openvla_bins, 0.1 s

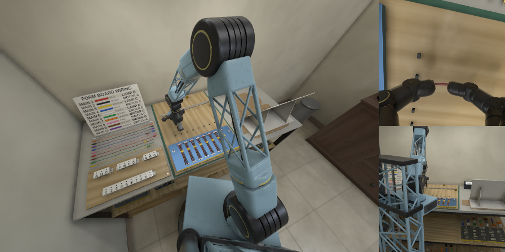R -93 1 961, -2 58 81, -50 -71 50, 19, tips 0 -23 157, 30 115 165, 0 19 160, -30 116 164. Base. Head 7 54. Camera 828, 0 -59 -81

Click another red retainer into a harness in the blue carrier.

135 136 121 129 148 153 29 128 128 128 128 128 128 128 128 128 128 128 128 128 128 128 128 128
